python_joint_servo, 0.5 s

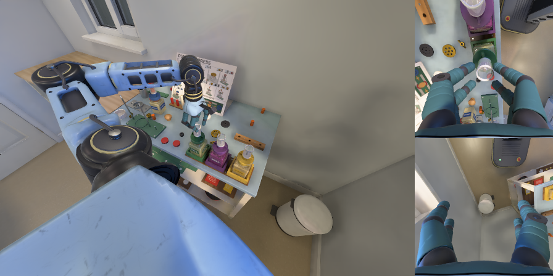R joints 0 110 31 116 -57 106 127, 342 -335 413, 0 0 -100, 0 100 0, 112, tips 19 -66 131, 19 66 131, -19 66 131, -19 -66 131. L joints 73 99 -72 129 -87 88 -139, 336 382 217, 1 -1 -100, -98 -19 -1, 29, tips 18 23 132, 19 -22 131, -19 -23 131, -19 23 131. Torso joints 761. Base. Head 48 52. Camera 102 56 634, 41 46 -79, 74 -67 0
right.servo_j([-0.003, 1.923, 0.533, 2.033, -1.002, 1.843, 2.210])
right.gripper.move(0.112)
right.move_thumb(0.019, -0.066, 0.131)
right.move_index(0.019, 0.066, 0.131)
right.move_middle(-0.019, 0.066, 0.131)
right.move_ring(-0.019, -0.066, 0.131)
left.servo_j([1.266, 1.735, -1.255, 2.252, -1.522, 1.540, -2.431])
left.gripper.move(0.029)
left.move_thumb(0.018, 0.023, 0.132)
left.move_index(0.019, -0.022, 0.131)
left.move_middle(-0.019, -0.023, 0.131)
left.move_ring(-0.019, 0.023, 0.131)
torso.move(0.761)
base.move(0.000, 0.000, 0.000)
head.move(0.837, 0.907)

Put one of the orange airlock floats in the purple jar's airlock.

left.servo_j([1.294, 1.554, -1.172, 2.016, -1.438, 1.544, -2.171])
left.move_index(0.019, -0.022, 0.132)
